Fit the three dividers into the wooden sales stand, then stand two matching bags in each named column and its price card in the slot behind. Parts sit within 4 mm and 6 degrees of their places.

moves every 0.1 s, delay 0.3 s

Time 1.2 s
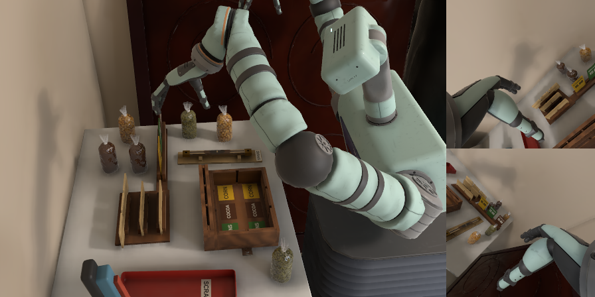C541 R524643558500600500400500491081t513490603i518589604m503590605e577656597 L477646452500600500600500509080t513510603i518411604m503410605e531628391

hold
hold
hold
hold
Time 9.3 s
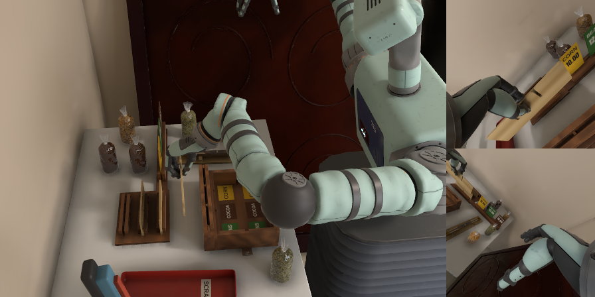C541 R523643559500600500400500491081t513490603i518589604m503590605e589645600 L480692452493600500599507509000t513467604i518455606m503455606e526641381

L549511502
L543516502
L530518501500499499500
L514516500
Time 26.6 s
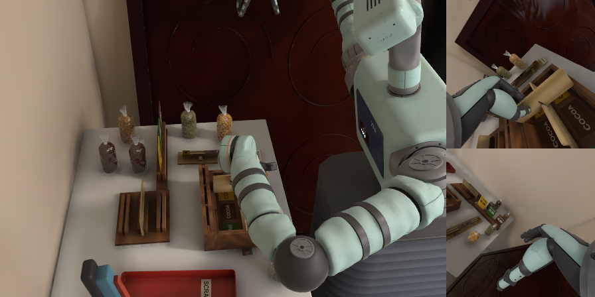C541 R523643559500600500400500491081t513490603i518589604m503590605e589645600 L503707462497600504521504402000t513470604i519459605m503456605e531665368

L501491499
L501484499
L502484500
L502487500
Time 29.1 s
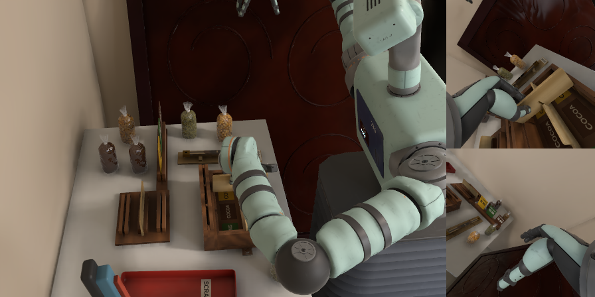C541 R523643559500600500400500491081t513490603i518589604m503590605e589645600 L503705462495600506520507402000t513470604i519459605m503456605e532664367

hold
hold
L501497499
L501496499500500499500
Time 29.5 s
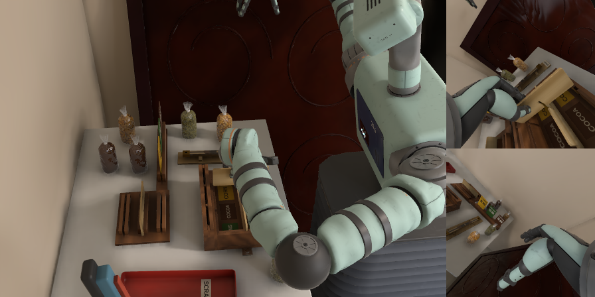C541 R523643559500600500400500491081t513490603i518589604m503590605e589645600 L503701462495600506520506402000t513470604i519459605m503456605e531662367

L501498499
L501502499
L501506499
L501508499
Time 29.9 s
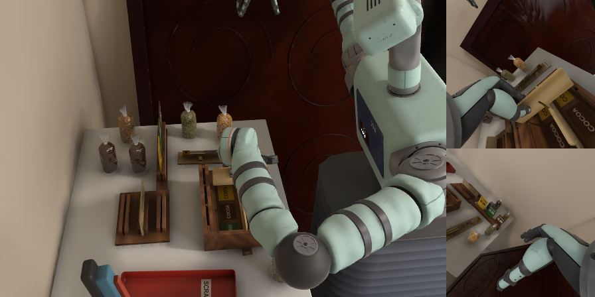C541 R523643559500600500400500491081t513490603i518589604m503590605e589645600 L503701462496600506520506402000t513470604i519459605m503456605e531662367

L501507499
L501506499
L501506500
L502505500
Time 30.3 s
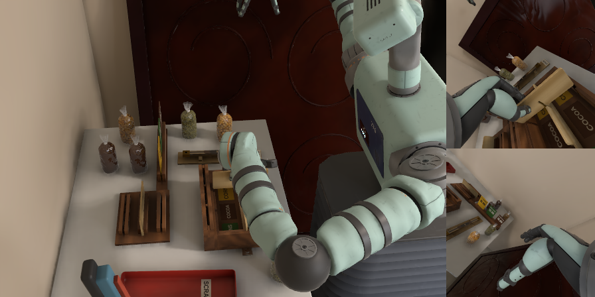C541 R523643559500600500400500491081t513490603i518589604m503590605e589645600 L503704462496600506520506402000t513470604i519459605m503456605e531664367

L502502499
hold
hold
hold
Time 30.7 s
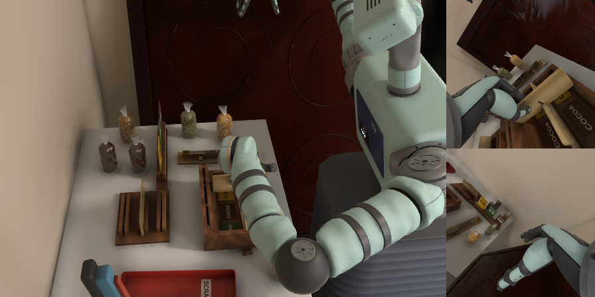C541 R523643559500600500400500491081t513490603i518589604m503590605e589645600 L503707462496600506520506402000t513470604i519459605m503456605e532665367

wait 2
L501506499t504482493i497513494m501505497
L501514499t505475488i496519491m501508496
L501517499t505474487
L501516499
L501513500m499506497
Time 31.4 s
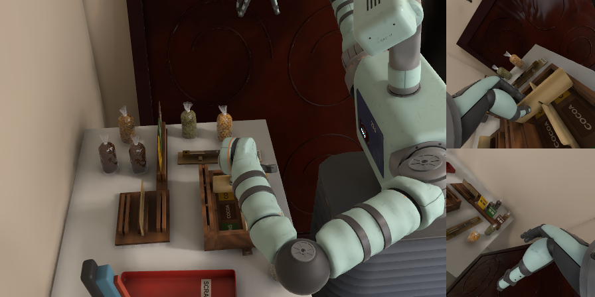C541 R523643559500600500400500491081t513490603i518589604m503590605e589645600 L503709462496600506520506402000t513469604i518458605m504456605e532668367

L501509499
L501504499
Lm501507496
hold
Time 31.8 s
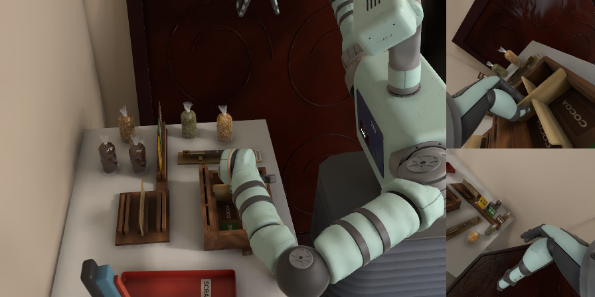C541 R523643559500600500400500491081t513490603i518589604m503590605e589645600 L503716462496600506520506402000t513469604i518459605m504457605e532672367

hold
hold
Lt502486495i499509496m499503498
Lt499500500i500499500m499500500
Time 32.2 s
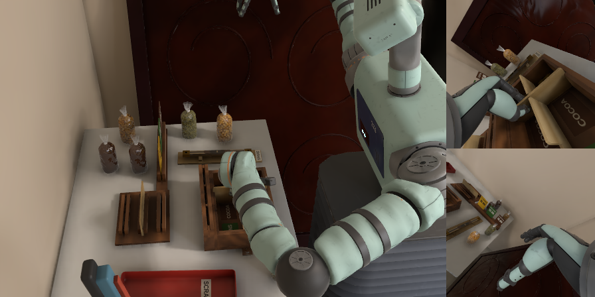C541 R523643559500600500400500491081t513490603i518589604m503590605e589645600 L503717462496600506520506402000t513469604i518459605m505457605e532672367

Lt500501500m500499500
Lt500502500i499499500m500499500
Lt501502500i500499501m501498500
Lt501502500i500498501m501497500
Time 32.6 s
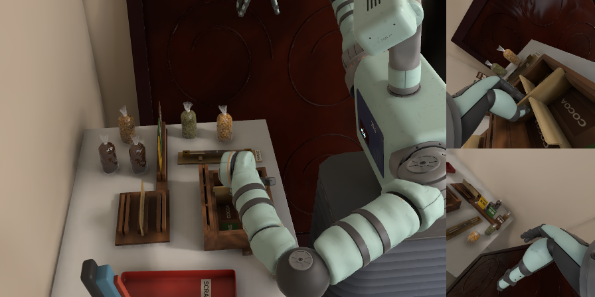C541 R523643559500600500400500491081t513490603i518589604m503590605e589645600 L503717462496600506520506402001t512470604i518457606m504455605e532672367

Lt500507500i500489500m500492500
Lt500505500i500489500m499492500
Lt500502500i500489500
Li500496499
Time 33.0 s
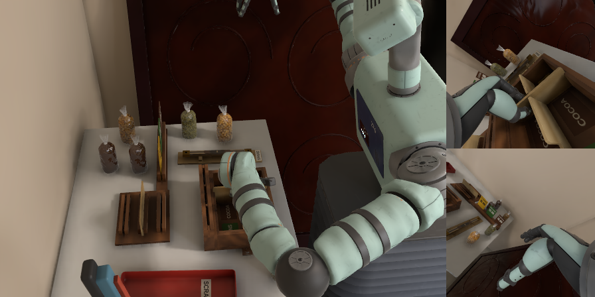C541 R523643559500600500400500491081t513490603i518589604m503590605e589645600 L503717462496600506520506402008t513474604i518454606m505451605e532672367

Lm499499500
hold
hold
hold
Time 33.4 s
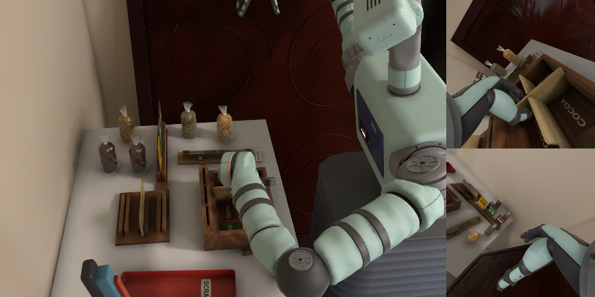C541 R523643559500600500400500491081t513490603i518589604m503590605e589645600 L503717462496600506520506402018t513476604i518445605m503445605e532672367

L501487499t500507500i500494500m500494500
L501475499500499500500t500508500i500492500m500492500
L497464499500495500500
L492457497500489500500
L484463494500483500500
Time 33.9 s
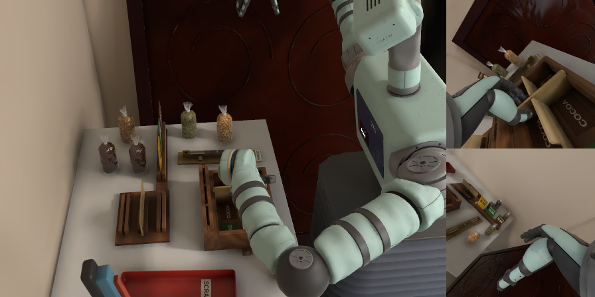C541 R523643559500600500400500491081t513490603i518589604m503590605e589645600 L503712462496600505520506402027t513480604i518440605m503441605e532669367

L477474491500477500500
L472484490500474500500
L469491489501473500500
L468497489501473500500
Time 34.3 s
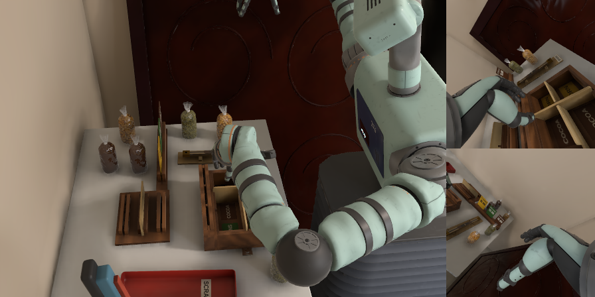C541 R523643559500600500400500491081t513490603i518589604m503590605e589645600 L496697459495600504544506410033t513483604i518437605m503438605e531657367

L468501489500473500500
L469503489500473500500
L469505489500473501500
L469507489500473501500
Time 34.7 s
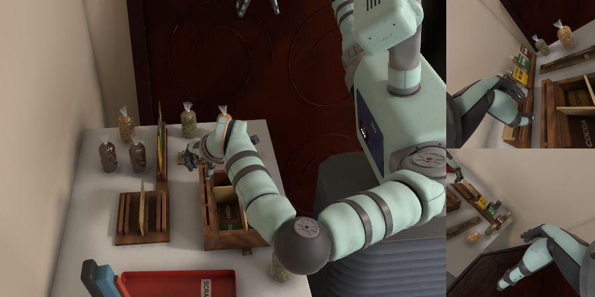C541 R523643559500600500400500491081t513490603i518589604m503590605e589645600 L481696455495600503577506436033t513484604i518437605m503437605e530653370

L469508488500473500500
L469508488500473500500
L468509489500474501500
L467512489500478501500
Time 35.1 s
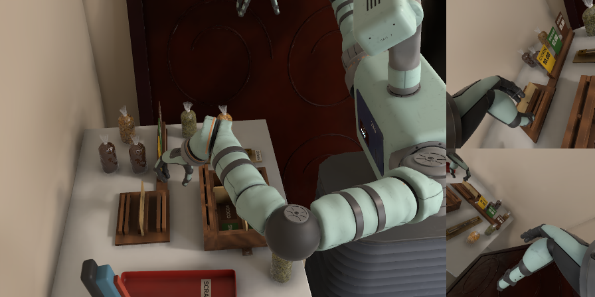C541 R523643559500600500400500491081t513490603i518589604m503590605e589645600 L467699450495600501596505472033t513484604i518437605m503437605e526653376

L469514489500483500500
L479514491499490500500
L490512495
L498507498
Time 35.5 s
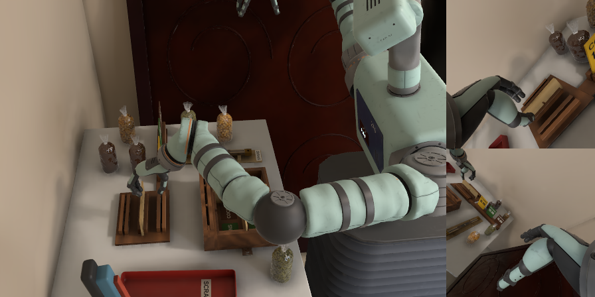C541 R523643559500600500400500491081t513490603i518589604m503590605e589645600 L452704446495600500600505506033t513484604i518437605m503437605e523656386

L501502499
hold
hold
hold
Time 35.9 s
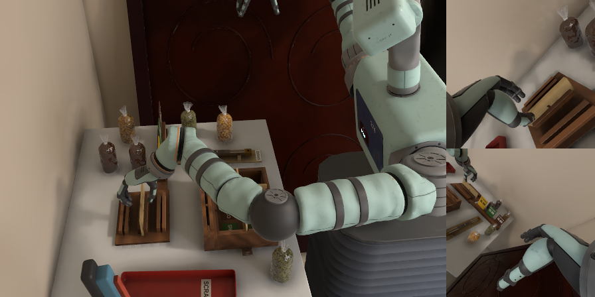C541 R523643559500600500400500491081t513490603i518589604m503590605e589645600 L449708444495600499599505509033t513484604i518437605m503437605e522658388

L501506500501500500500t500496500i500505500m500505500
L501513500502500500500
L501516499t500496500i500505500m500505500
L501517499t500497500i500505500m500505500e500508503
L501513499t499497500i500505500m500505500
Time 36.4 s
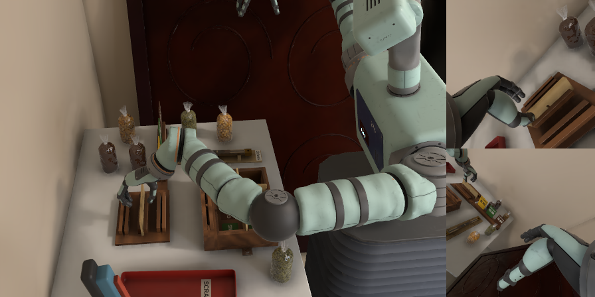C541 R523643559500600500400500491081t513490603i518589604m503590605e589645600 L449710445495600499599505509029t513482604i518440605m503440605e522660388

L502507499t499497500i500505500m500505500
L502503499t500497500i500505500m500505500
Lt500497500i500505500m500505500
Lt500497500i500505500m500505500
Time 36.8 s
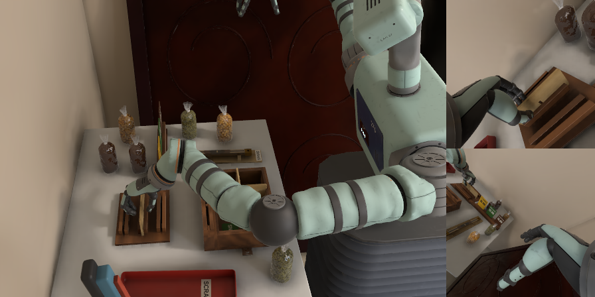C541 R523643559500600500400500491081t513490603i518589604m503590605e590645600 L449717445495600500599505509019t513478604i518446605m503446605e522663389

L501498500t500496500i500505500m500505500
Lt500496500i500505500m500505500
Lt500496500i500506500m500505500
Lt500496501m500504500
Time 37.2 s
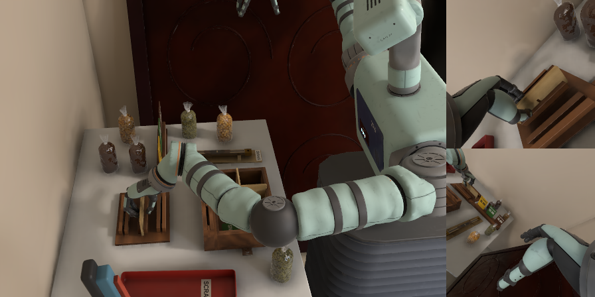C541 R523643559500600500400500491081t513490603i518589604m503590605e589645600 L449718445495600500599505509010t513475604i518452606m503452605e522663389

Lt500496500i500502499m500500499
Lt500495500
L502497499t500497499i499505499m500503499
L502489499t501493498i499507498m500505499
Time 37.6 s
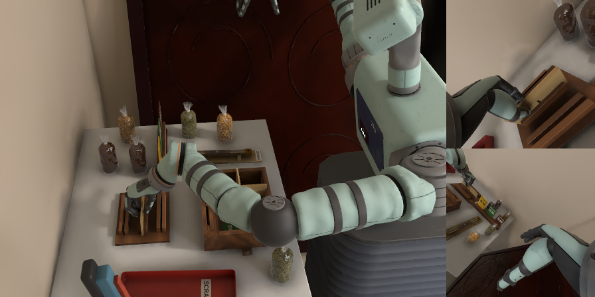C541 R523643559500600500400500491081t513490603i518589604m503590605e589645600 L449717445495600500599505509002t513471605i518456606m503456606e522663389

L502481499t501489496i499510496m501506498
L503475499500501500500
L505472499500503500500
L513469498500510500500
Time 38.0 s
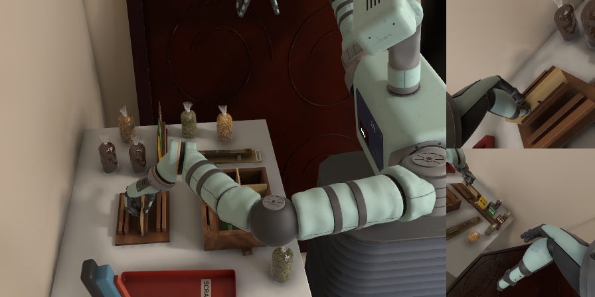C541 R523643559500600500400500491081t513490603i518589604m503590605e590645600 L449715445495600500599505509000t513470605i518457606m503457606e522661388

L521469499500518500500i498507497
L526474498500523500500
L528480498500526500500
L530486499500527500500
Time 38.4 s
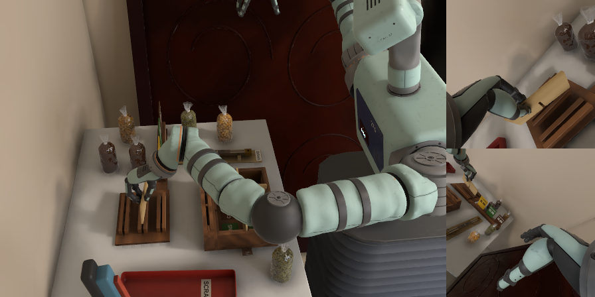C541 R523643559500600500400500491081t513490603i518589604m503590605e589645600 L453703445495600501600505497000t513470605i519458605m504457605e524655382

L532489499501527500500e513497476
L533492499501528500500e513500478
L533493499500528500500
L533495499500527499500
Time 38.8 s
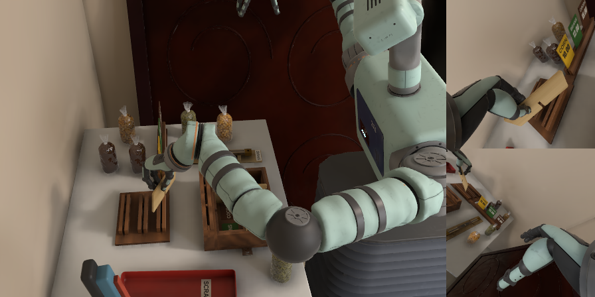C541 R523643559500600500400500491081t513490603i518589604m503590605e590645600 L465695444494600502591506460000t513470605i517458605m504457605e530653369

L533496499500527499500
L533497499500528500500
L533498499501528500500
L534500499501527499500
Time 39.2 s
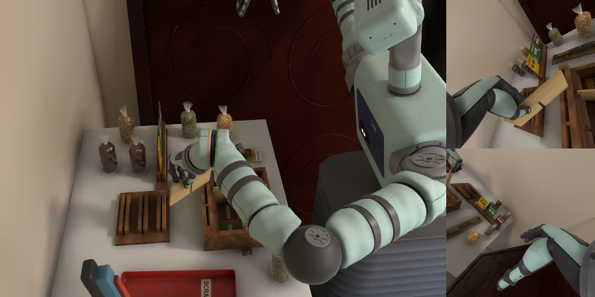C541 R523643559500600500400500491081t513490603i518589604m503590605e590645600 L479693444496600504567506426000t513470605i517458605m504457605e535654361

L535502500500527499500
L534508500500523499500
L533513500500518499500
L522515499500511499500t501488496m500503499
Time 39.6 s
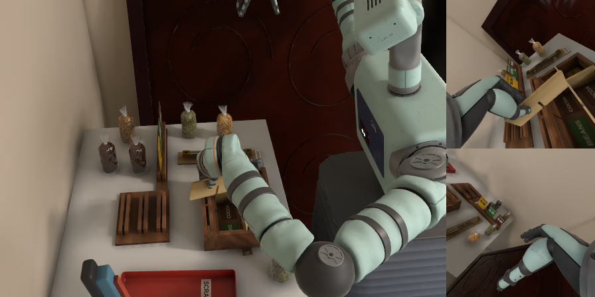C541 R523643559500600500400500491081t513490603i518589604m503590605e590645600 L494693444497600506532506405000t513470605i517458605m504457605e539658357

L510514499
L503508500500501500500
hold
hold
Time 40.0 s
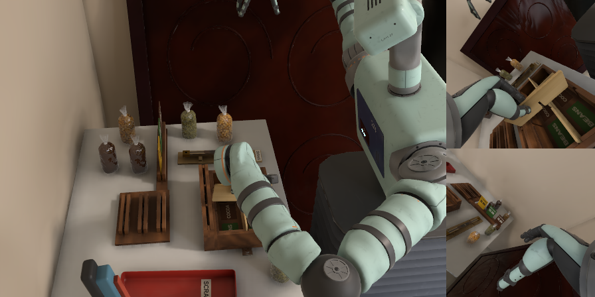C541 R523643559500600500400500491081t513490603i518589604m503590605e590645600 L505699444499600506510506401000t513469605i517458605m504457606e541662355

hold
hold
L500500501498500494500
L499501503497501489500
L499502502498501492500
